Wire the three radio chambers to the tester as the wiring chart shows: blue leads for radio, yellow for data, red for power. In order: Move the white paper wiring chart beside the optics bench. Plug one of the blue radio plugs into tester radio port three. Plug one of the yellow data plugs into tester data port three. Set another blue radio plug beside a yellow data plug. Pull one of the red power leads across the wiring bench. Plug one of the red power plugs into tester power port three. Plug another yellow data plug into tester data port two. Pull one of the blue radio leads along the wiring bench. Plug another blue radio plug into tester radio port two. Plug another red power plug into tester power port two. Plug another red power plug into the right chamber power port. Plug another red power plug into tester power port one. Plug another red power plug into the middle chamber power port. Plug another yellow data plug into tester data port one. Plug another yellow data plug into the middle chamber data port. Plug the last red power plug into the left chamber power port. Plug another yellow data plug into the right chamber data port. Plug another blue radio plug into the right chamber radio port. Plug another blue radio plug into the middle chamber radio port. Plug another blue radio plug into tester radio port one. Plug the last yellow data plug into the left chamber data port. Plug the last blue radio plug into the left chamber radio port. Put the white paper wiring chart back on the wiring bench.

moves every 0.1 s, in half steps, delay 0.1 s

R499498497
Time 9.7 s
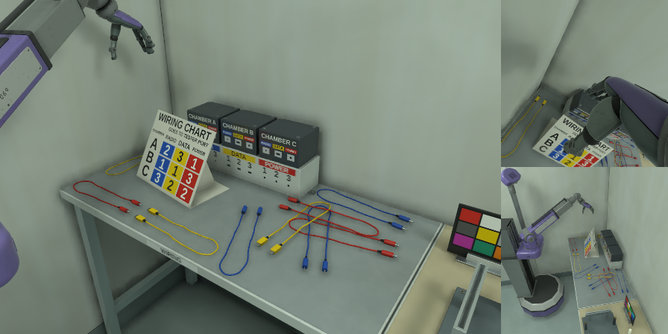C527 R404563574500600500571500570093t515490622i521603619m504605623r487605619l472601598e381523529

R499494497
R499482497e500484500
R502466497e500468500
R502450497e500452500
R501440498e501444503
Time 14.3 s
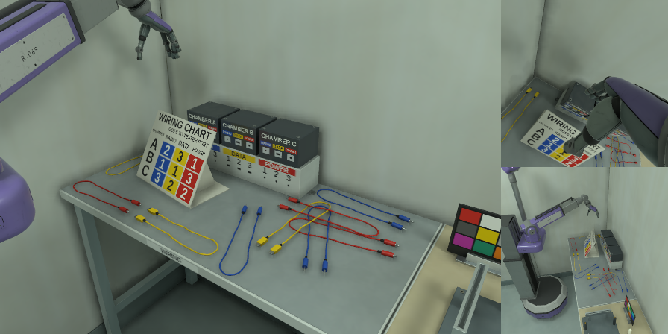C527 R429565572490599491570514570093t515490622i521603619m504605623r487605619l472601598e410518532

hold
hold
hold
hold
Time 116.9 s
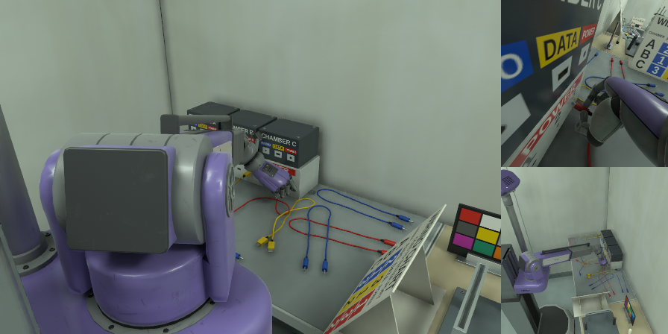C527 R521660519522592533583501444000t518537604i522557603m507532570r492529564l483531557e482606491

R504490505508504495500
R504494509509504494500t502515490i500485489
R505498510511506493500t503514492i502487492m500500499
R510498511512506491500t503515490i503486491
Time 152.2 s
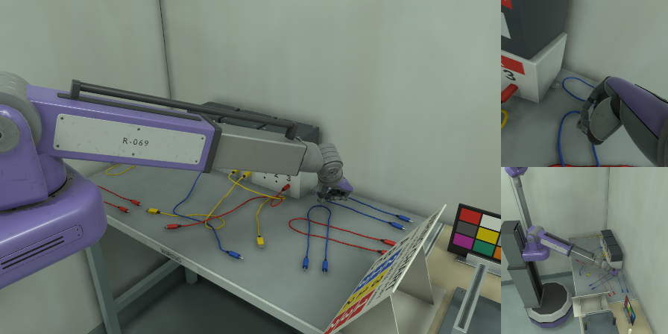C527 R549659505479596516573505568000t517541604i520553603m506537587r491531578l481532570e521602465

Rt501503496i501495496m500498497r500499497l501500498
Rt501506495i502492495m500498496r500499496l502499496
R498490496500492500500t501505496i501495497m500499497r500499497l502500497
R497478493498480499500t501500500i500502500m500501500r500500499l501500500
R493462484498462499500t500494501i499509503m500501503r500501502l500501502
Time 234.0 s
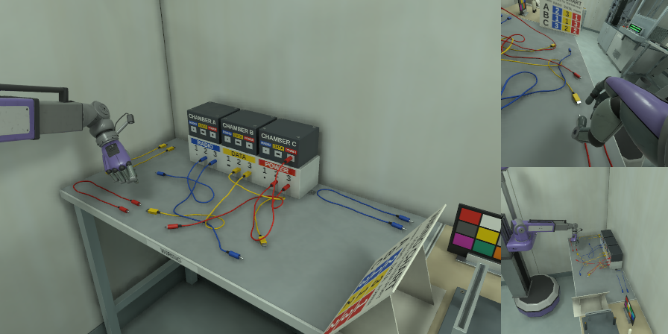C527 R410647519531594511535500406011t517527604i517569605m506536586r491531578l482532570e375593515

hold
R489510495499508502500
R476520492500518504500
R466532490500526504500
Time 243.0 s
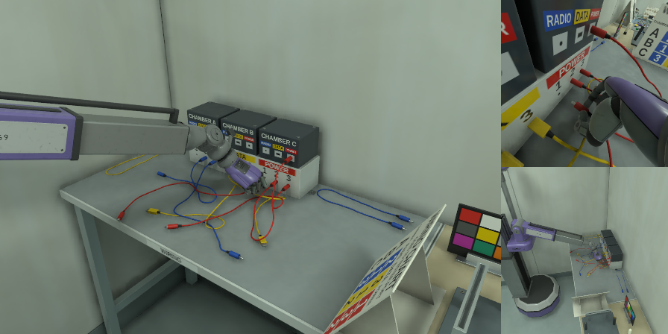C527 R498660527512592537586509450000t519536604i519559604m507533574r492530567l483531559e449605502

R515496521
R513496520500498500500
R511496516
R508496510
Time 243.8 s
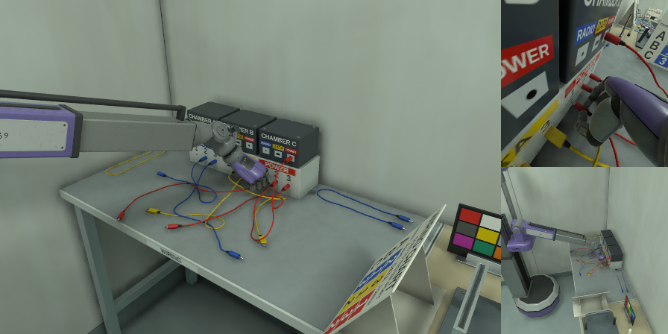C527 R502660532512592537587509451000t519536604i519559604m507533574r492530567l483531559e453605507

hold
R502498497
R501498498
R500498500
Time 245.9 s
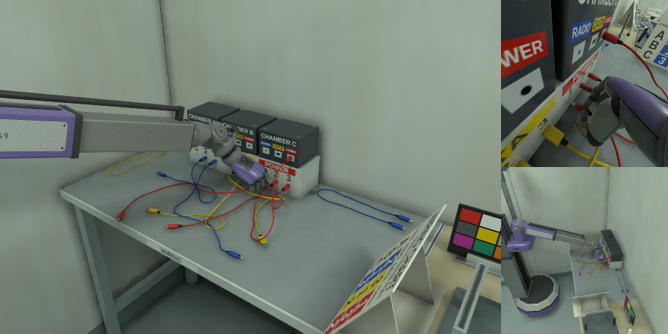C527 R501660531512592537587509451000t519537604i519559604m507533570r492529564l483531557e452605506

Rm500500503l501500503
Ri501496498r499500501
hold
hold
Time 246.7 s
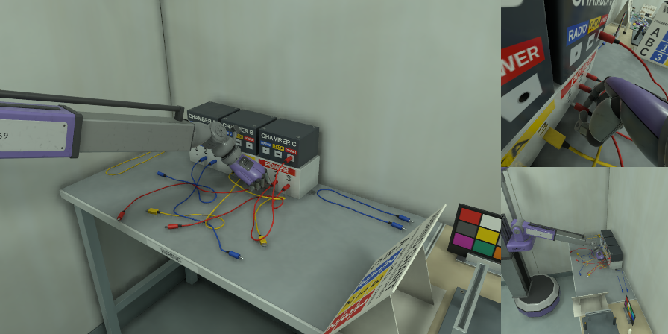C527 R501660531516591539583509445000t518537604i519559604m507533573r492529566l483530559e451605508

R502498504
hold
R499498502
R499496502
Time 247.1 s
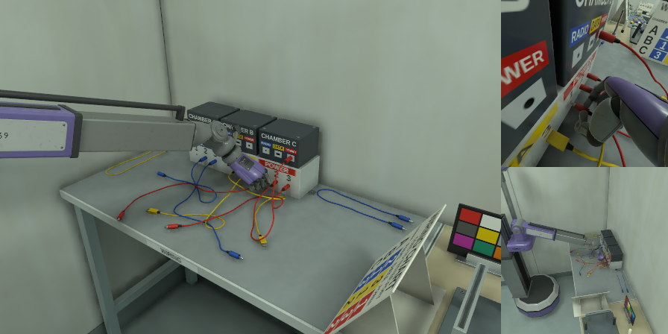C527 R502660532516591539583509445000t518537604i519559604m507533573r492529566l483530559e452605508

R502496501
R504498498
R501498498
hold
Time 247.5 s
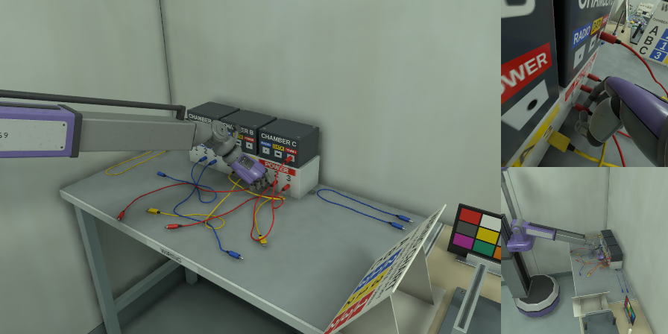C527 R502660532516591539583509445000t518537604i519559604m507533573r492529566l483530559e452605509

R499498502
R502498501
hold
Rt501504497
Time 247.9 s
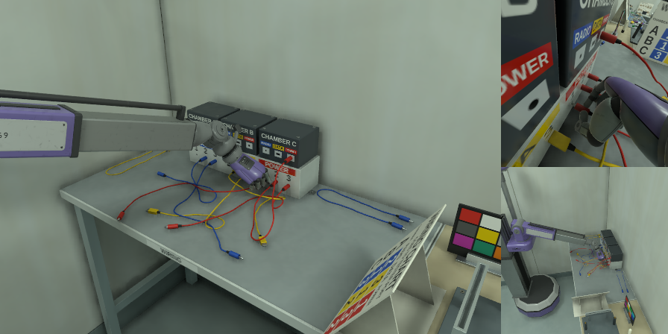C527 R502660532516591539583509445000t518537604i519559604m507533573r492529566l483530559e452605509

Rt501505497i500495498m500500499r500500497l501501500
Rt502506497m500500498l501501499
Rt501507496i501494497
Rt502507496i502493497
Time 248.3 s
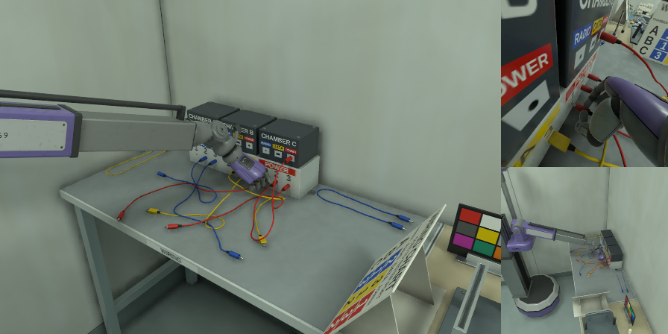C527 R502660532516591539583509445000t518537604i519559604m507533571r492529565l483531557e452605509

Rt502508495m500500499r500500498
Ri501493496l501500500
hold
R499498497
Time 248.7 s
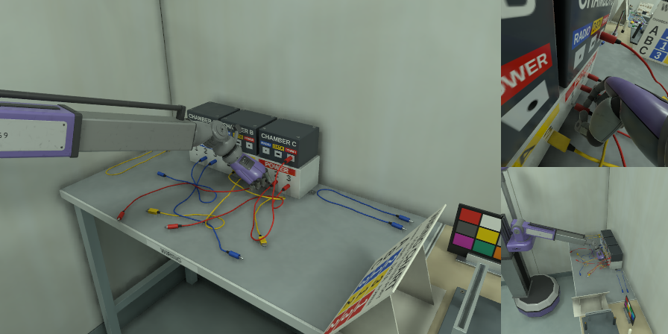C527 R502660532516591539583509445000t518537604i519558604m507533570r492529564l483531557e452605509

R494498491
R493498489
R494498491t501506496i501496498m500500499
Rt500503497i500498499m499500500
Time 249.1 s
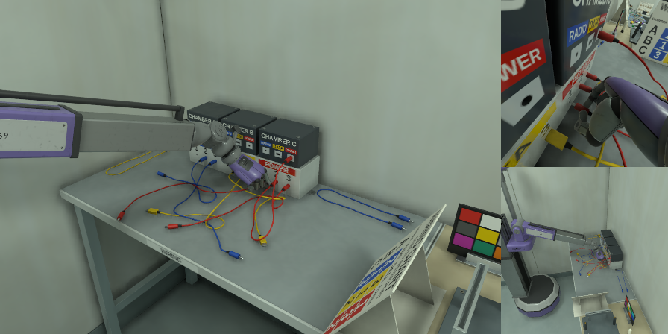C527 R501660531516591539583509445000t519537604i519558604m507533570r492529564l483531557e451605508

Rm500500502r499500500l501500502
Rm500500503
Rt500503498r500500501l501500503
hold
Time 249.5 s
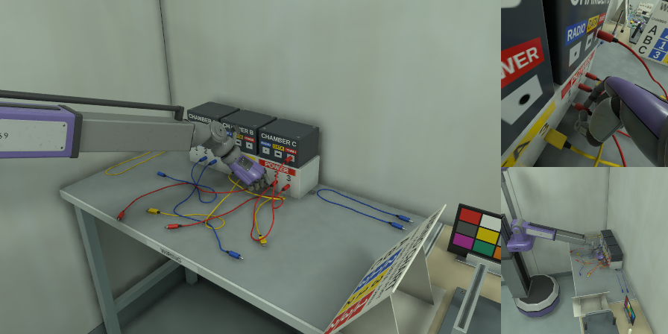C527 R501660531516591539583509445000t519537604i519559604m507533573r492529566l483531559e451605508

hold
R498496499502504497500
R499494502503508495500
R501496503502508497500
R502496504
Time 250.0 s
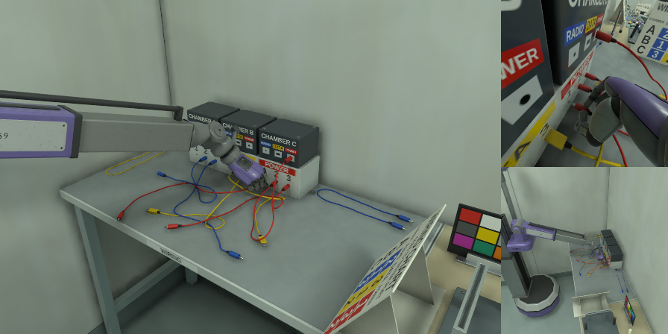C527 R501659532519590539581508442000t519537604i519559604m507533573r492529566l483531559e450605509

R503498502
R502498501
R499498502
hold
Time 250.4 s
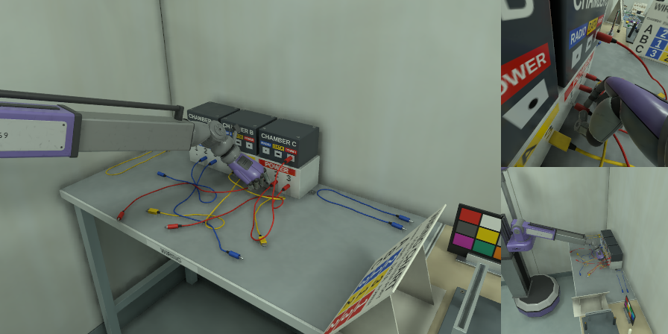C527 R502659532519590539581508441000t519537604i519559604m507533573r492529566l483531559e451605510

R501496498
R504496498
hold
R500498500
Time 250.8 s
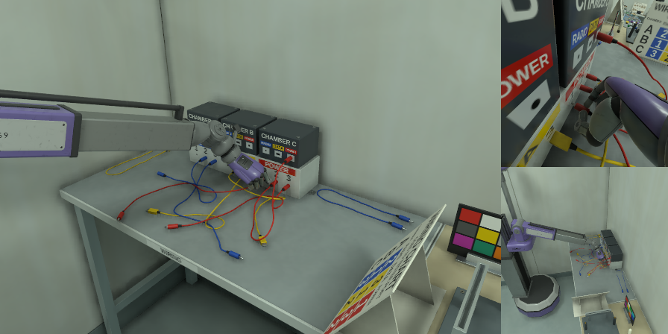C527 R502659533519590539581508441000t519537604i519559604m507533573r492529566l483531559e451605510

hold
R502498501
R502498501t500504498m500500501
hold
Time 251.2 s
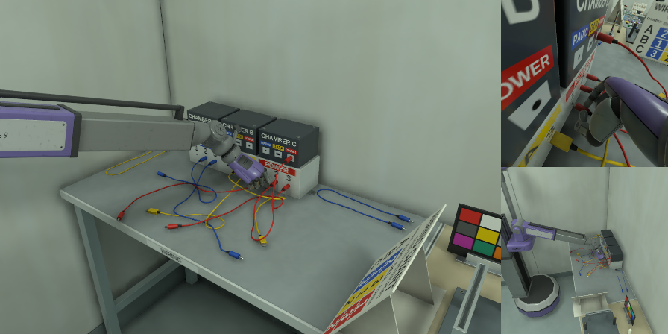C527 R502659533519590539581508441000t519537604i519559604m507533573r492529566l483531559e451605510

Rt500504497i501496498m500500499r499500498l501500500
Rt500505497i501495498r499500497
Rt500506496i501494497m500500498l500500499
Rt501507496m500500498
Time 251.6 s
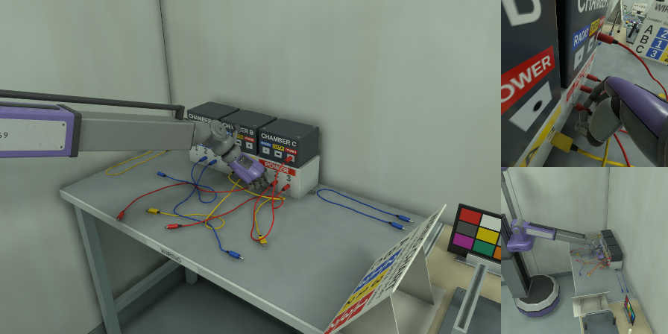C527 R502659533519590539580508441000t518537603i519558604m507532572r492529565l483531558e451605510

Rt501508495i501493497r500500498
Rl501500500
Rt501509495
Rt501513492i502490495
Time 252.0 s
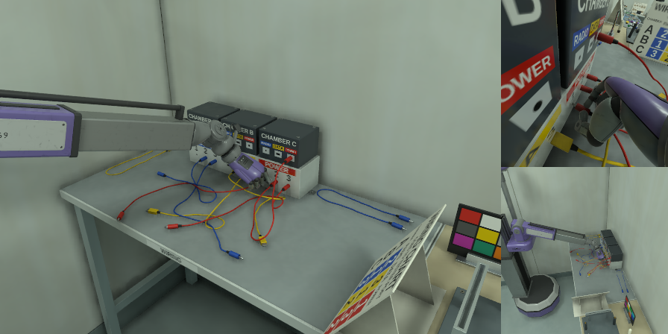C527 R502659533519590539580508441000t518537604i519558603m507532570r492529564l482531557e451605510

R502498501t502516489i503487492
hold
R502498504t503517488i503486492
hold
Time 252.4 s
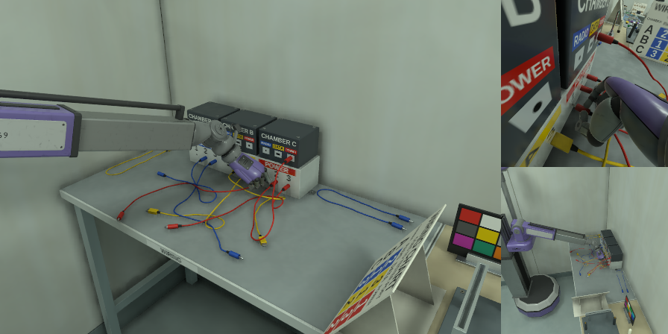C527 R502659533519590539580508441000t518537604i519557603m507532570r492529564l483531557e451605510

hold
hold
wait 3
R496500495t503515489i503488493l501500500
R490500489t502514490i502490495
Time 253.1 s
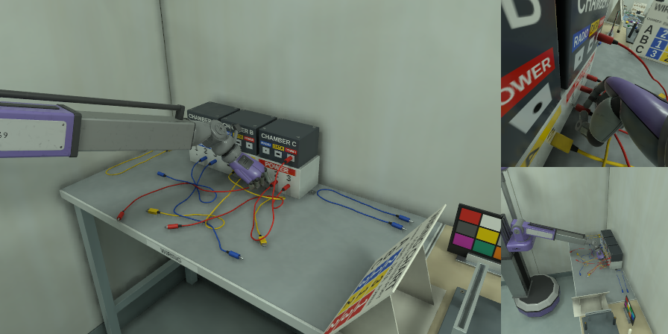C527 R502659533519590539580508441000t518537604i519557604m507532570r492529564l483531557e451605510

R491500487t502513491i502491496
Rt501509494i501495498m500500499
Rt501506496i500497499
Rm500500501
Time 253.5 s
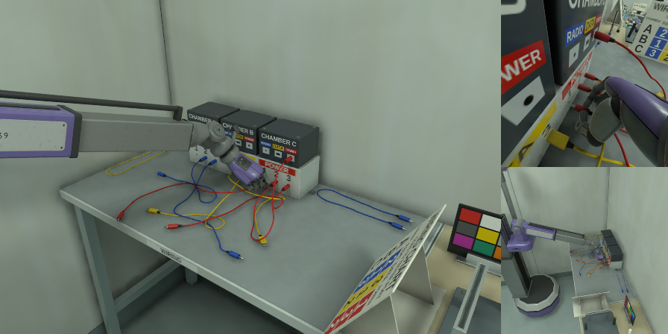C527 R501659532519590539581508441000t518537604i520557604m507532570r492529564l483531557e450605509

Rt501505496l501500501
Rm500500502l501500502
Rm500500502r499501500
Rl501500502
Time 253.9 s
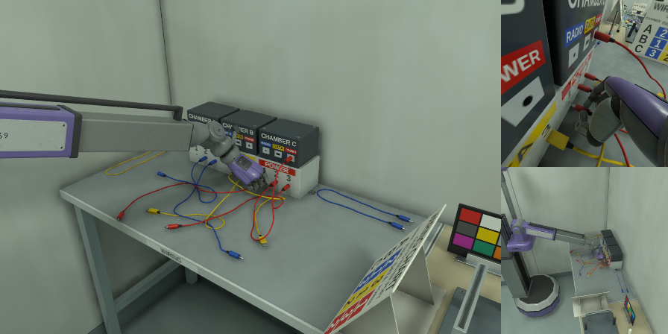C527 R501659532519590539581508441000t518537604i519558604m507532571r492529564l483530557e450605509

Rm500500502r500501500
R501498498503502499500
R503498499505508496500
R503500499505510496500
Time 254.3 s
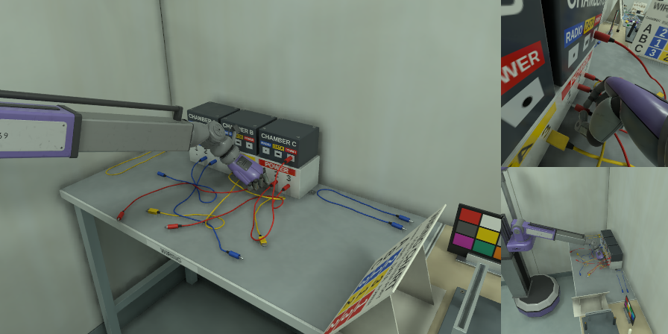C527 R502660532521589540579508440000t518537604i519558604m507532573r492530565l483530558e450606509

R502498501
R503498502
R503496502
R503498502i500497498r499500500l501501502
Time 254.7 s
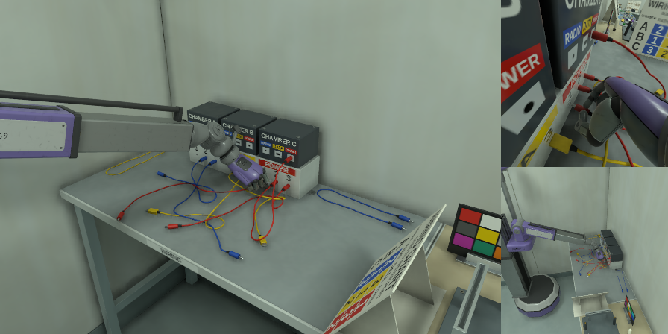C527 R502660532523589540578508438000t518537604i519558604m507532573r492530565l483530558e450606510

R501498503
R500498500
R501496498
hold
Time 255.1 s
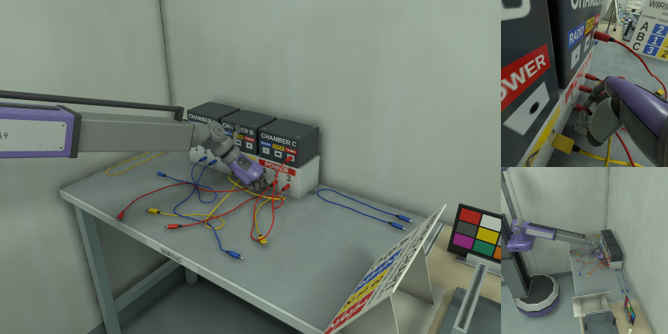C527 R502660533523589540578508438000t518537604i519558604m507532573r492530567l483531559e450606510

hold
R500498500
R502498501
hold
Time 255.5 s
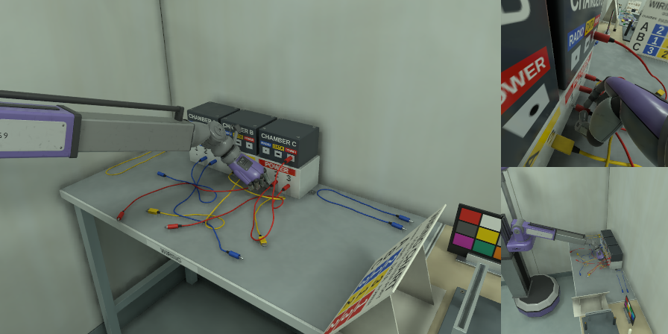C527 R503660533523589540578508438000t518537604i519558604m507532573r492530567l483531559e451606511

Ri501496499r500500498
Rt501506496i501495498m500500499r500500497l501500499
Rt501507496m500500498
Rt501508495i501494497m500500497r500499497l501500499
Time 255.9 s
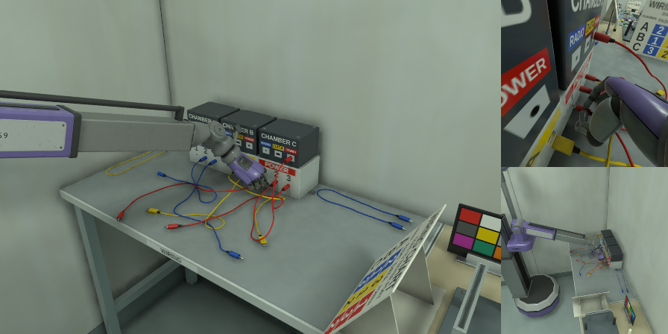C527 R503659533523589540578508438000t518537604i519558604m507532572r492530565l483531558e451606511

Rt501509494i501493496
Rl500500499
hold
hold
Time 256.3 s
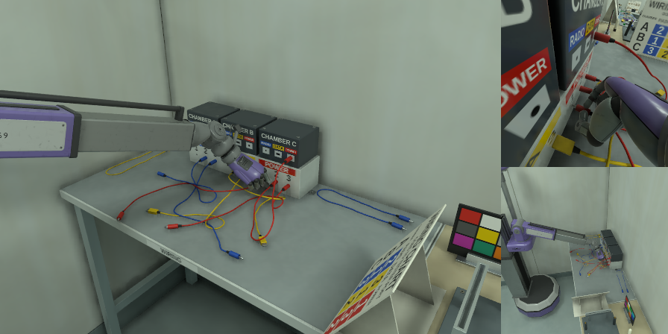C527 R503659533523589540578508438000t518537604i519558604m507532570r492529564l482531557e451606511

R497498493l501500500
R493498489
R493498489t501508495i501494498m500500499
R494498494t501506496i501497499
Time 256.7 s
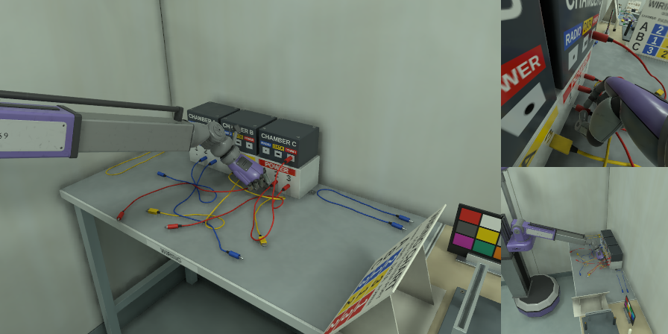C527 R502660532523589540578508438000t518537604i519558604m507532570r492529564l483531556e450606509

Rt500505497m500500501l501500502
Ri500497499m500500503r499501500
Rr499501501l501500503
hold
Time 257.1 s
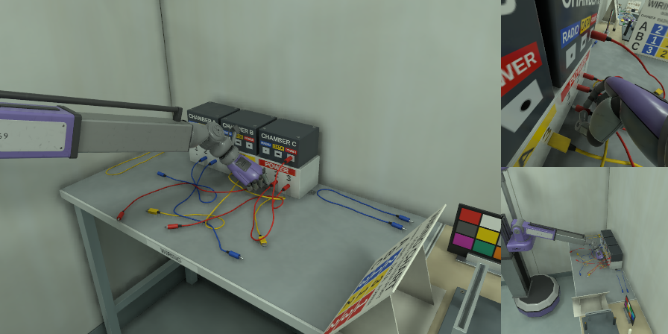C527 R502660532523589540578508438000t518537604i519558604m507532572r492529565l483531558e450606509

hold
R491496487499498502500
R482494477498496503500
R466496464m500501501
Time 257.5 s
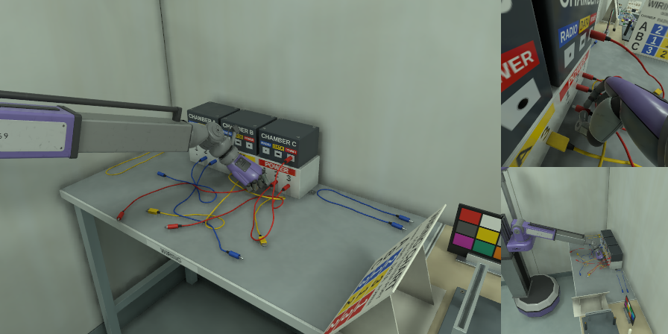C527 R499659529521589540579509439000t518537604i519558604m507532573r492530566l483530559e449606508

R453500459
R445508461498498496500
R446516469494498491500
R457526478
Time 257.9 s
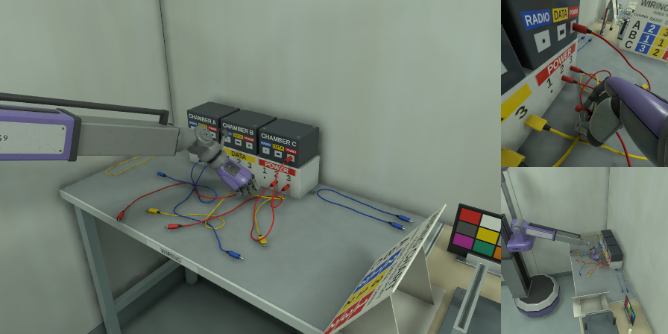C527 R490661523523589538580506440000t518537604i519558604m507533573r492530566l483530559e439607501

R472530487t500505498i501495497
R485528493t500504498
R493522496
R498512499
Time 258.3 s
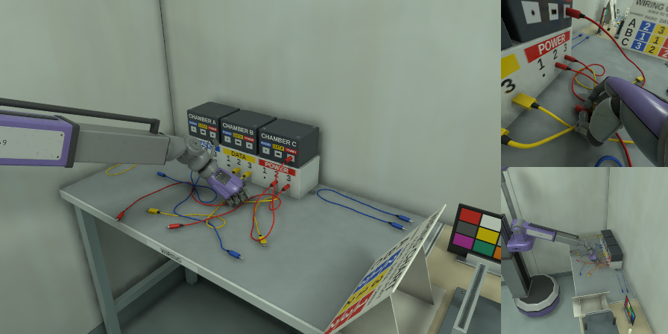C527 R487666521524590538580504440000t518536605i519557603m507533573r492530566l483530559e435612500

Rt500506497
Ri501495498m500500498r500500498l501500500
Rt499507496i501494497l501500499
Rt499508496i501493497m500499498r500499497
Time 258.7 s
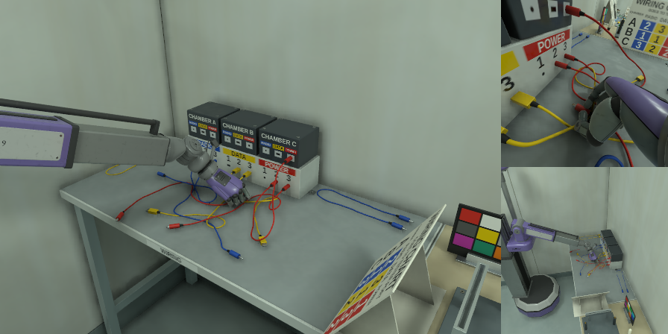C527 R487666521524590538580504440000t519536604i519557603m507533572r492529565l483530558e435612500

Rt500509495m500499498
R499508497i502492496
Rl501501500
Ri501492496
hold
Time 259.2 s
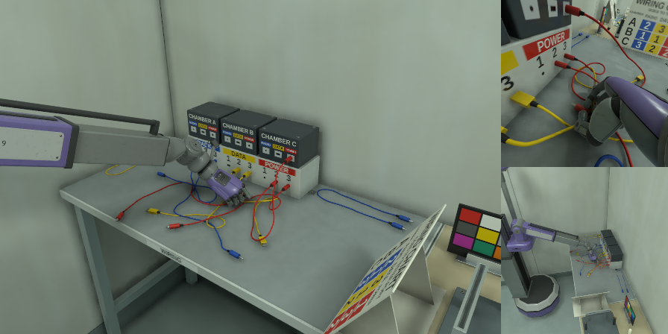C527 R487666521524590538580504440000t520536604i521557603m507532570r492529564l483531557e435612500

R500502500
R501496498
R504486500
R511472502
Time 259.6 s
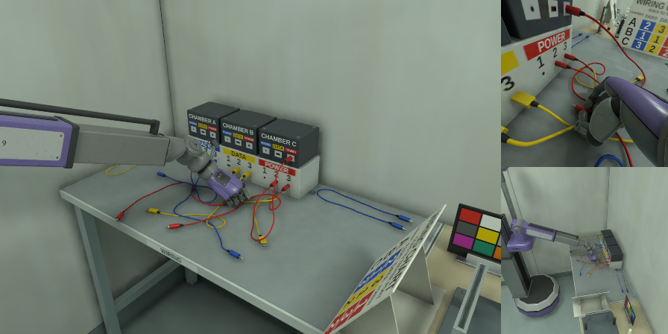C527 R487666521524590537580504440000t519536605i519557603m507532570r492529564l483531557e435611500

R524460508502502501500t500508495i502493496
R540456516506502506500t500506497i501496498
R551466525506500509500t499505497m500500501l501500501
R554480534m500501502r499501500l501500502
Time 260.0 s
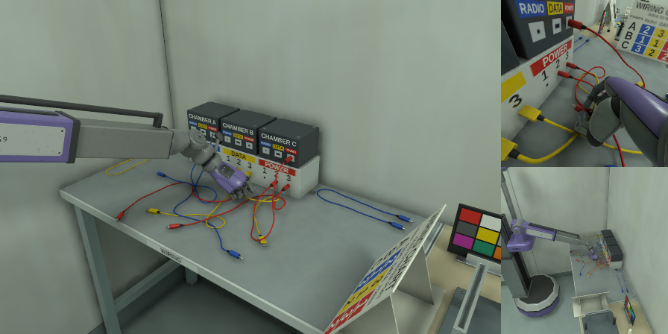C527 R492659524522589539579507439000t518536605i520557603m507532570r492529564l483531557e442605502

R545494533t500506497
R532500527t500505497
R517500515
R507500504m500500501l501500502
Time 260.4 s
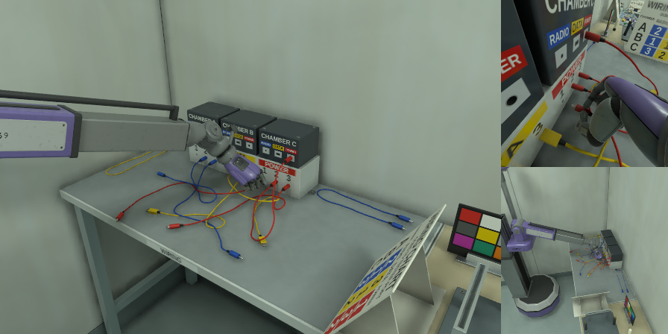C527 R500659530520590540579509439000t518536605i519557604m507533572r492529565l483531558e449605508

R500498500r499500500
Rm500500502
Rl501500502
hold
hold
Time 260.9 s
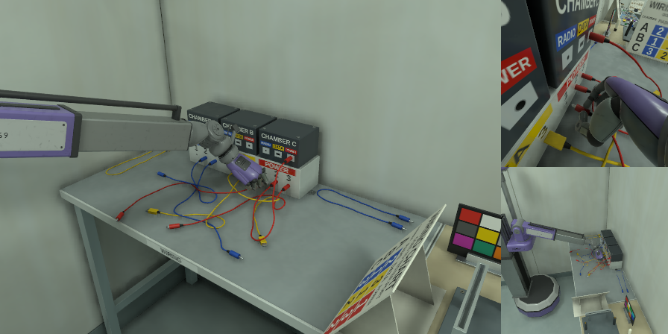C527 R501659530520589540579509439000t518536605i519557604m507533574r492529566l482531559e449605508

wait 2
R503496499505492496500
R504496500509486494500
R504496500510482492500
R503496502511482493500
R505496503508486495500
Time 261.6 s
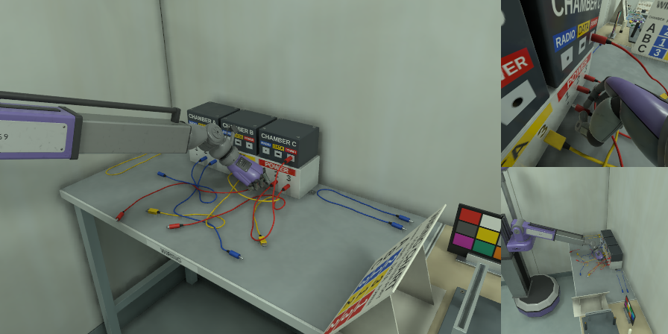C527 R501658531520586547585509449000t518536605i519557603m507533574r492529566l482531559e449606503

R507496504504494498500
R506498506
R504498505
hold
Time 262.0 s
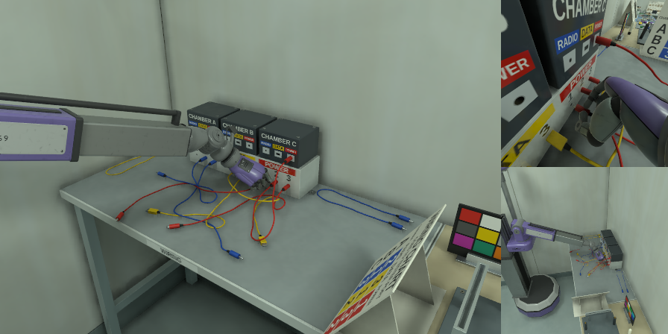C527 R502658533519585549587509451000t518536605i519557603m507533574r492529566l482531559e450607503

R500496500
R501496498
hold
R501498498
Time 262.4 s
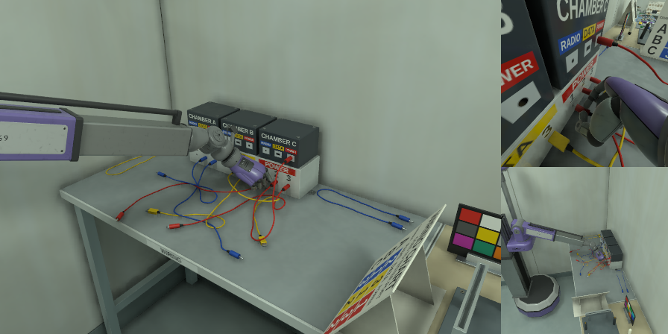C527 R503658533519585549587509451000t518536605i519557604m507533574r492529566l482531559e450606503

R500498500
hold
R502498501
Rr500500499
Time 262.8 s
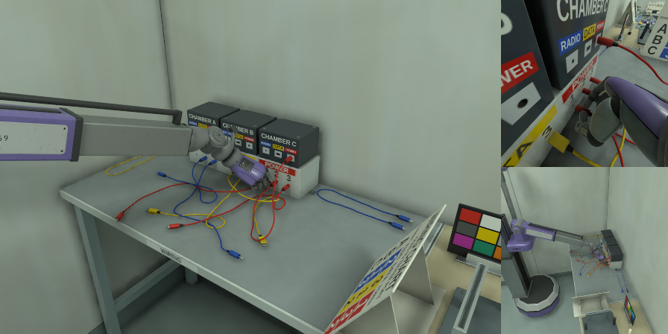C527 R503658533519585549587509451000t518536605i519557604m507533574r492529566l482531559e450606503

hold
Rt501506496i501495497m500500499r500500498l501500500
Rt501507496i501494497m500500497r500500497l501500499
Rt501508495i501493496
Rt501509495r500500497l501500499
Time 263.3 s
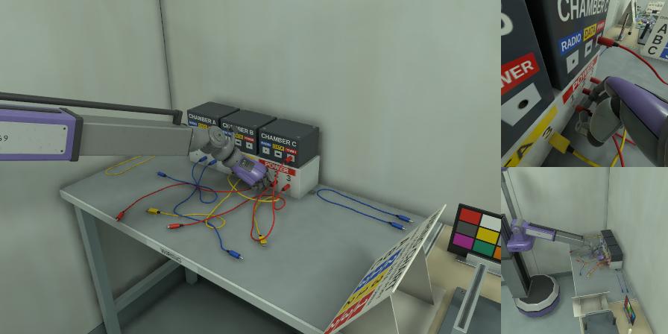C527 R503658533519585549587509451000t517536605i519557604m507533572r492529565l483531558e450607503

Rt501510494i501492495m500500499
hold
Rt502510494m500499499
Rt502512493i502490494
R501496498500504500500t502514492i502489493
R500496500500508500500t502514491
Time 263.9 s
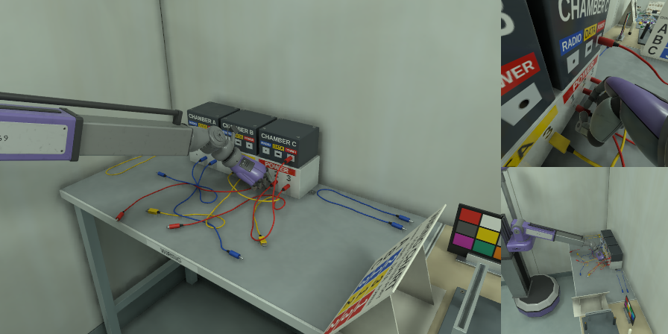C527 R503658533520585549586509450000t517537605i520557604m507532570r492529564l483530557e450606504

R499496502501512498500
R501498503501514498500i500488492
R501498503500516500500
R501500503500514500500
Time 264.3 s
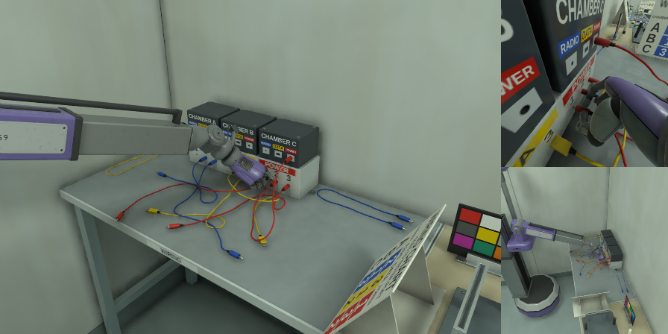C527 R503658533524585547582508444000t516537605i520557603m507532570r492529564l483530557e450607507

R501500503t504512492i502490494l501500500
R502500501500504500500t504514491
R502498501t504514490i502489493
hold
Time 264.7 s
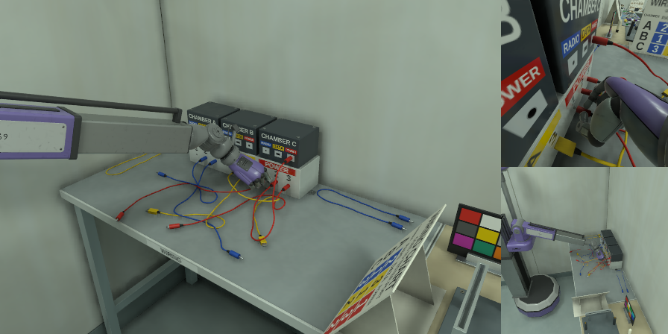C527 R504658534526585546579508440000t516536605i519557603m507532570r492529564l483530557e450607508

Ri502489493
hold
hold
Rt503512492i502490494
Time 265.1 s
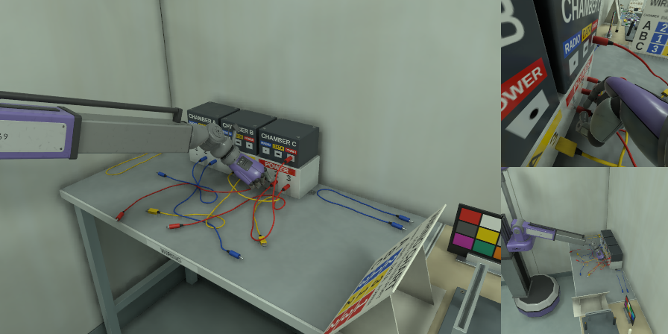C527 R504658534526585546579508439000t517537605i519557604m507532570r492529564l483530557e450607509

Rt503514491i502489493
hold
Rt502511493i501491495
R500498500498500503500t500503498i498497498r500500499l501500500
